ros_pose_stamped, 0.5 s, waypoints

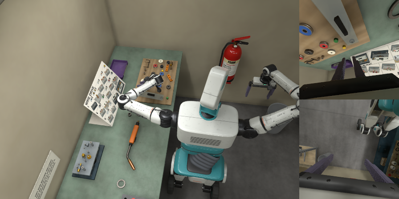R 382 -336 219, 0 0 -100, 0 100 0, 128. L 460 514 103, 30 65 -69, -91 41 -1, 27. Base. Camera -687 108 1600, 55 17 -82, 19 -98 -7
right_pose: {position: {x: 0.3817, y: -0.3356, z: 0.2186}, orientation: {x: 0.000, y: 1.000, z: 0.000, w: 0.000}}
right_gripper: {position: 0.1280}
left_pose: {position: {x: 0.4598, y: 0.5145, z: 0.1033}, orientation: {x: -0.501, y: 0.772, z: 0.208, w: 0.331}}
left_gripper: {position: 0.0274}
base: {forward: 0.0000, left: 0.0000, turn_left: 0.000}

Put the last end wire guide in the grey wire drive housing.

right_pose: {position: {x: 0.3818, y: -0.3356, z: 0.2187}, orientation: {x: 0.000, y: 1.000, z: 0.000, w: 0.000}}
left_pose: {position: {x: 0.5915, y: 0.3911, z: 0.0955}, orientation: {x: -0.348, y: 0.801, z: 0.180, w: 0.453}}
base: {forward: -0.0001, left: 0.0000, turn_left: 0.000}
